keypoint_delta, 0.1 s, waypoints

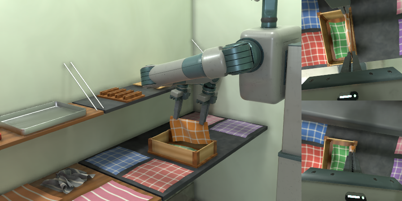R 119 635 1912, -17 97 15, 64 0 76, 2. L 250 633 1802, -15 98 13, 64 0 76, 7. Base. Camera 816, -1 27 96, 100 4 0

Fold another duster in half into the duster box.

R500516509505502489510502496 L500517508505502490510502497 B500500500
